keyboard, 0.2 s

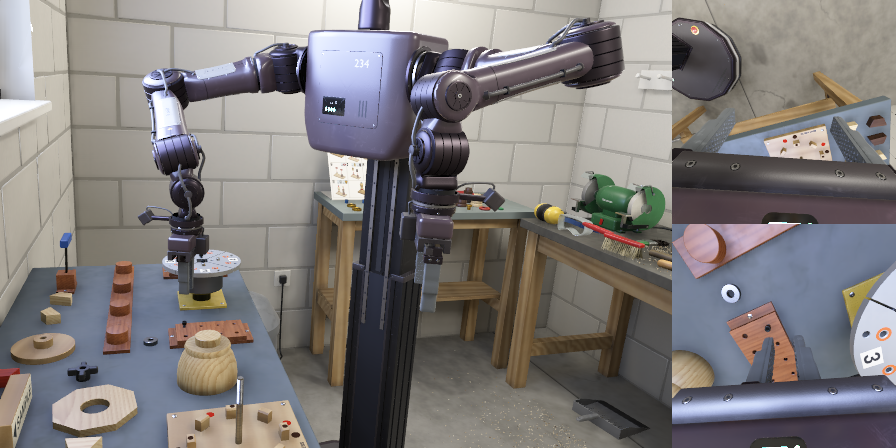R -290 451 1162, 0 100 1, 2 -1 100, 22. L 154 300 822, 0 100 -1, -6 -1 -100, 110. Base. Camera 552, 2 25 97, 100 -7 0

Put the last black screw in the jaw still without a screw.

R> d3 f27 s20 e4
